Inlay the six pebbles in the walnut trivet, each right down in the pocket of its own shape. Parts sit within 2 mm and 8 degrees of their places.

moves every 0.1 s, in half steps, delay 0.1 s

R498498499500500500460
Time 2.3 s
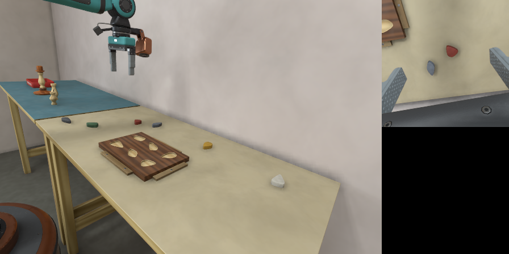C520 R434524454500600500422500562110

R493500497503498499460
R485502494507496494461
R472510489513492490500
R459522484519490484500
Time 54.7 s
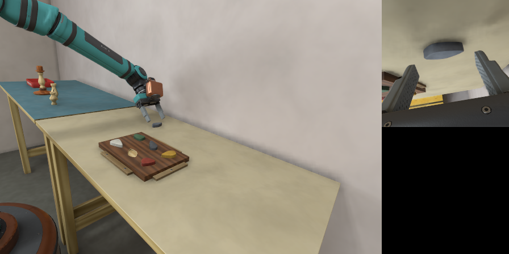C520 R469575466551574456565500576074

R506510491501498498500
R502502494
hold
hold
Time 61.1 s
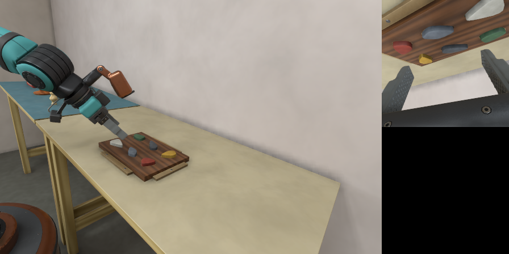C520 R452557387558574535449500586089

R487486495
hold
R499498497
hold
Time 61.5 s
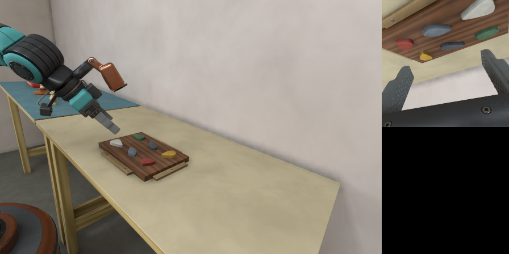C520 R449554386558574535449500586089

hold
hold
hold
hold
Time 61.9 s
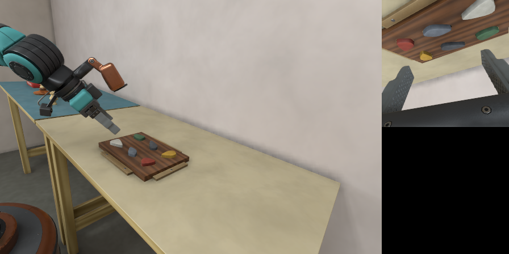C520 R449554386558574535449500586089

hold
hold
hold
hold
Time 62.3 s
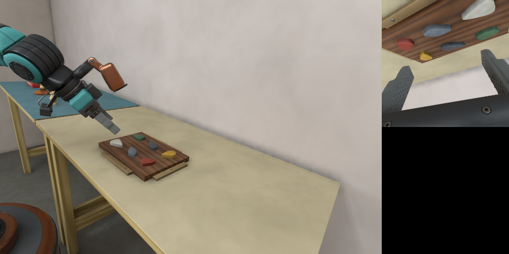C520 R449554386558574535449500586089

done
